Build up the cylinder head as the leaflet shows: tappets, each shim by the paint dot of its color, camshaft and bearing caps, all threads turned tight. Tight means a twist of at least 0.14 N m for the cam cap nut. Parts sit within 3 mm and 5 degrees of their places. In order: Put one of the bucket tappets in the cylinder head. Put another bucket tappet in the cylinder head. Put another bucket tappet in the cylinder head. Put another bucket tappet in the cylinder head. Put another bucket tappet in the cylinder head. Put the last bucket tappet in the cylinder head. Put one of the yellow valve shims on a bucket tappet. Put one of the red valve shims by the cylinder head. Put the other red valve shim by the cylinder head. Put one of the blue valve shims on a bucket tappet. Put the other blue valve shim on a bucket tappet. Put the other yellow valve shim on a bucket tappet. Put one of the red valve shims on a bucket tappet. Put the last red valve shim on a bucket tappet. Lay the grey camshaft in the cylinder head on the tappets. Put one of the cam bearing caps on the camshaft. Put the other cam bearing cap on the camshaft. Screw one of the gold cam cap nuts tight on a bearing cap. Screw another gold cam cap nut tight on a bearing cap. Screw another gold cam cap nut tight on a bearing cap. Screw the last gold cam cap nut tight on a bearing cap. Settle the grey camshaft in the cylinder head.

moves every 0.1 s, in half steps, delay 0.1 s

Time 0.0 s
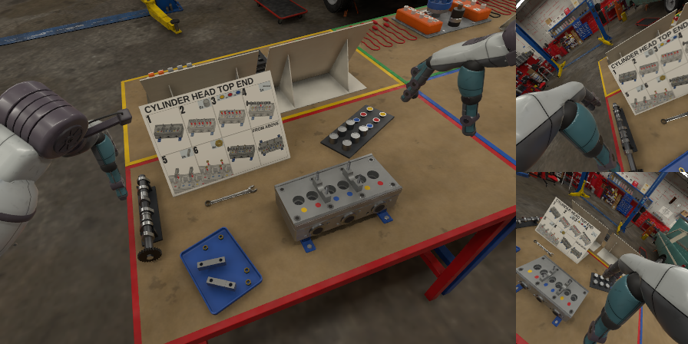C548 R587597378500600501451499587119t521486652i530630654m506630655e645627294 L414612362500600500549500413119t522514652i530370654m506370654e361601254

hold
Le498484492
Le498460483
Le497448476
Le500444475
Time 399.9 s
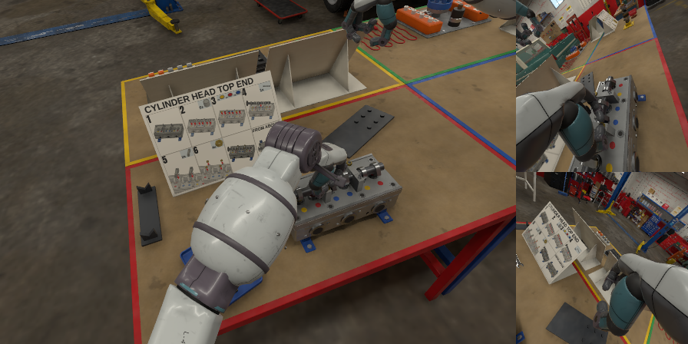C548 R568596452500600500426500567013t524535634i526582635m509555592e691587415 L534649372500600500440500420000t523457634i527429636m509445581e461619257

L499500502500508500500
L499500502500518500500t504479488i504519488m500499499
L499500502500522500500
L499500502500522500500
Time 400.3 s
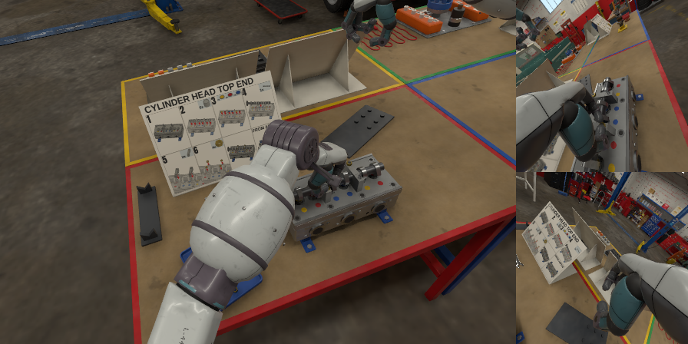C548 R568596452500600500426500567013t524535634i526582635m509555592e691587415 L534649372500600500433500426000t524457634i527429636m509444580e461620258

L500502500500522500500
L500502500500522500500
L500502500500518500500
L501502498500512500500
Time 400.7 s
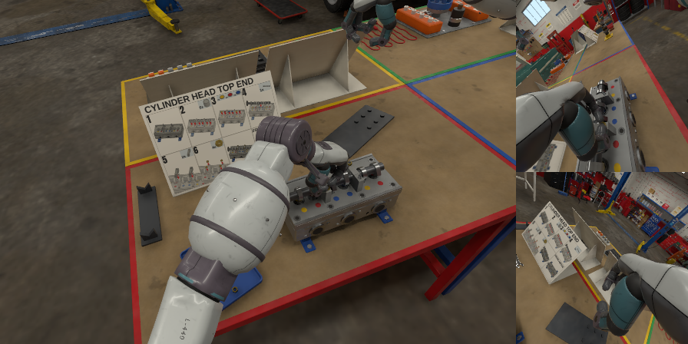C548 R568596452500600500426500567013t524535634i526582635m509555592e691587415 L534649373500600501421501438000t527457634i527429636m509444579e461623262

L501502498498508499500
L501502498498506499500
L501502498500508500500
L501502498500508500500e502496505
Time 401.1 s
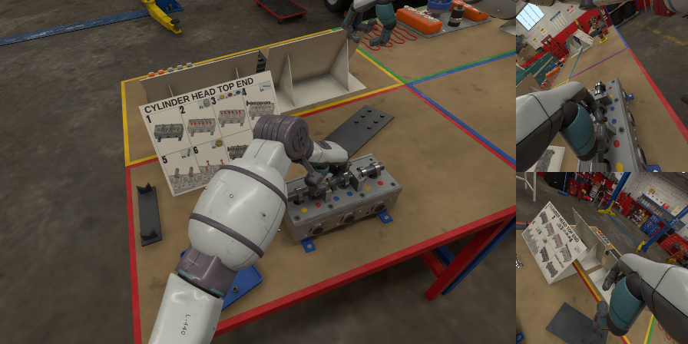C548 R568596452500600500426500567013t524535634i526582635m509555592e691587415 L534649373501600500418501443000t527457634i527429636m509444579e462624263

L501502498499508502500
L501502498499508502500
L502502496500508500500
L502502496500508500500
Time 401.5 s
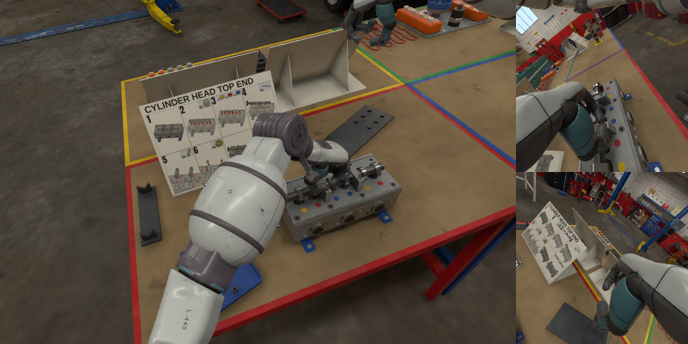C548 R568596452500600500426500567013t524535634i526582635m509555592e691587415 L534649373500600500415500447000t527457634i527429636m509444579e462623264

L502502496500508500500
L502502496500508500500t500480488m500500499
L502502496500514500500
L502502496500518500500
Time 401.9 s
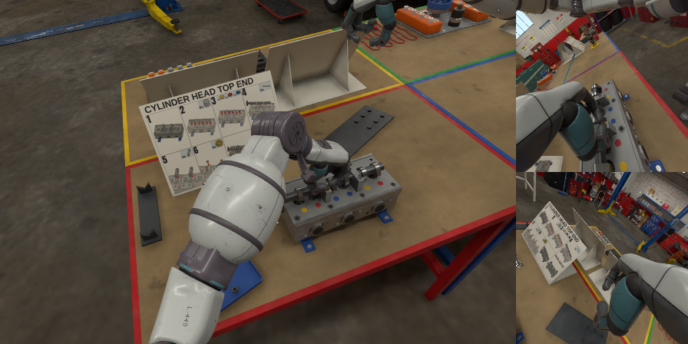C548 R568596452500600500426500567013t524535634i526582635m509555592e691587415 L534649373501600500411501454000t527457634i527429636m509444579e462624266

L502502496500514500500
hold
hold
L502502496499510502500
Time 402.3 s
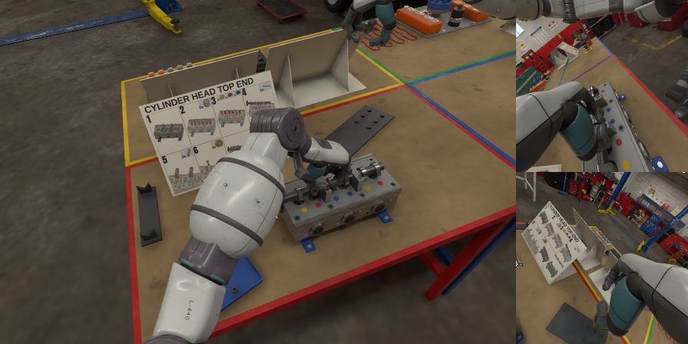C548 R568596453500600500426500567013t524535634i526582635m509555592e691587415 L534649373501600501409501459000t527457634i527429636m509444578e463625268

L502502496499518502500
L501502498500522500500
L501502498500522500500t499480488e503500515
L502502496500522500500
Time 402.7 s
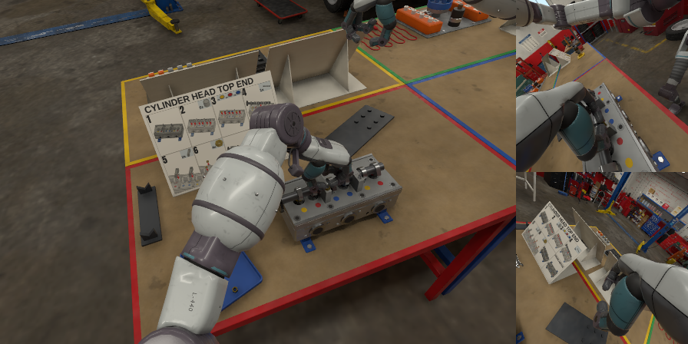C548 R568596452500600500426500567013t524535634i526582635m509555592e691587415 L534649373501600501404501471000t526456634i527429636m509444578e463626271

L502502496500522500500
L502502496500522500500
L502502496499522502500
L502502496499522502500
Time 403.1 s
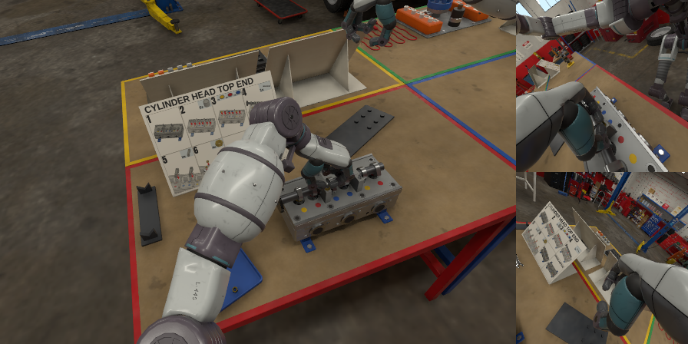C548 R568596452500600500426500567013t524535634i526582635m509555592e691588415 L534649373501600501401501487000t525456634i527429636m509444578e465626275

L501502498499522502500
L501502498500516500500
L501502498500510500500
L501502498500508500500
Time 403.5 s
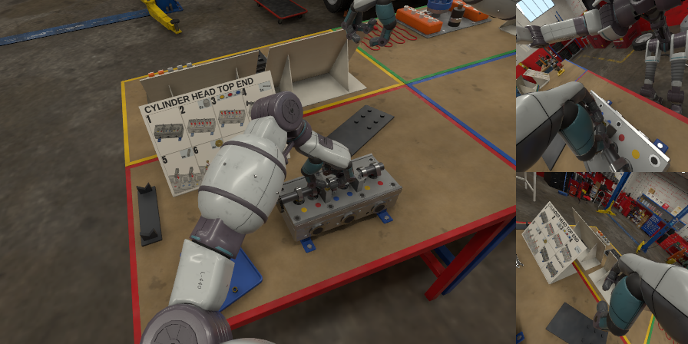C548 R568596452500600500426500567013t524535634i526582635m509555592e691588415 L534649373501600501400501500000t525456634i527429636m509444578e466627279

L500500500500498500500
hold
hold
hold
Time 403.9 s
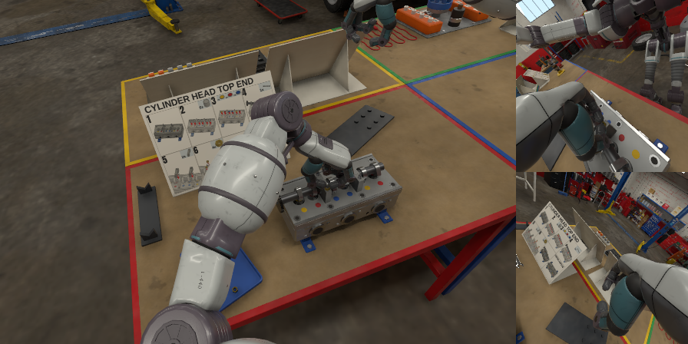C548 R568596452500600500426500567013t524535634i526582635m509555592e691588415 L534649373501600500400501500000t525456634i528429636m509444578e466628279

hold
L500500500500510500500
L501500498500520500500
L501500498500522500500
L501500498500522500500
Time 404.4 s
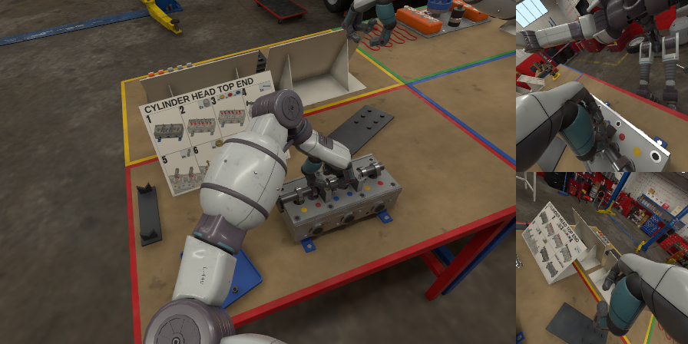C548 R568596452500600500426500567013t524535634i526582635m509555592e691588415 L535649373501600501400501509000t525456634i527429636m509444578e467628281

L501500498500516500500
L501500498500512500500
L500500500500498500500
hold
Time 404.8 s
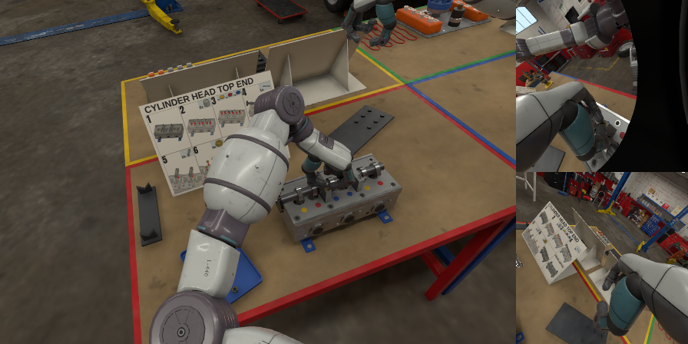C548 R568596452500600500426500567013t524535634i526582635m509555592e691588415 L535649373501600501401501517000t525456634i527429636m509444578e468629284

hold
hold
hold
L501500498500508500500
L501500498500516500500
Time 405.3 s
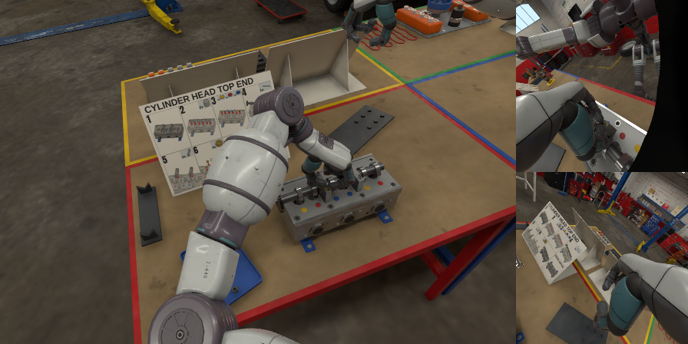C548 R568596452500600500426500567013t524535634i526582635m509555592e691588415 L535649373501600501401501516000t524456634i527429636m509444578e468629284

L501500498500520500500
L501500498500520500500
L499500497500520500500
L499500497502520501500
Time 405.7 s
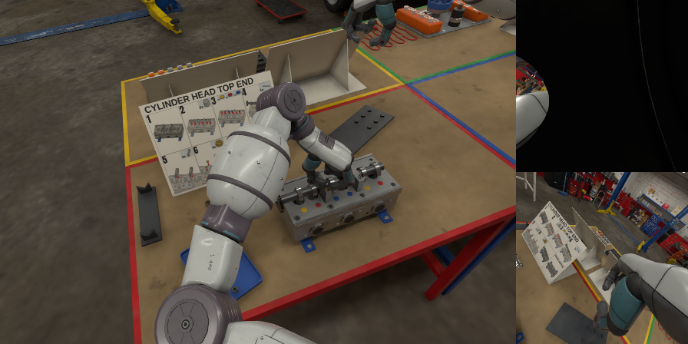C548 R568596453500600500426500567013t524535634i526582635m509555592e691588415 L535649373502600500404502529000t525456634i527429636m509444578e469630287

L499500497501516503500e505492512
L499500497499510502500
L499500497500508500500
L497500496500508500500
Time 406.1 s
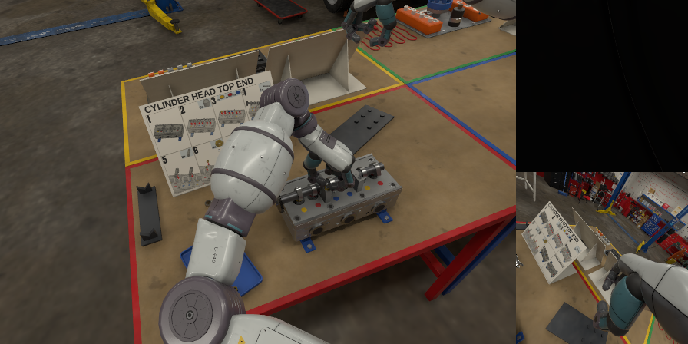C548 R568596453500600500426500567013t524535634i526582635m509555592e691588415 L535649373501600501407501538000t525456634i527429636m509444578e470629290

L497500496500508500500
L497500496500506500500
L497500496500504500500
hold
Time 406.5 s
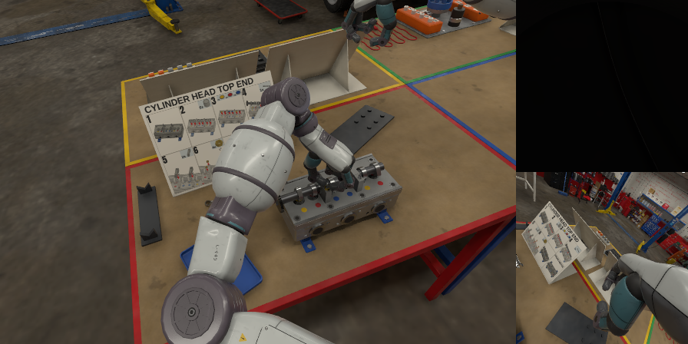C548 R568596453500600500426500567013t524535634i526582635m509555592e691588415 L535649373502600501409501542000t525456634i527429637m509444578e471629292

hold
L498500499500500500500
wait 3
L500500500500500500500
hold
hold
Lt500481489i504520486
Lt500486493i503515491
L498500499500498500500t500496498i501505498
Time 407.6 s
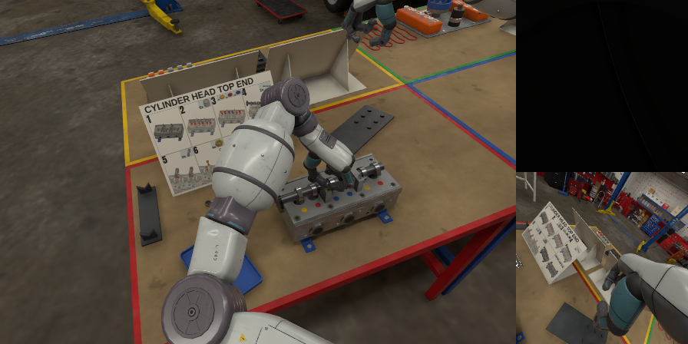C548 R568596452500600500426500567013t524535634i526582635m509555592e691588415 L535649373502600500409502541000t524456634i527429637m509444578e471629292

L497500496499496502500t500501500i499500500
L496500495501494503500i499499500
L496500498500494500500t501501500i499498500
L498500499500492500500t501502500
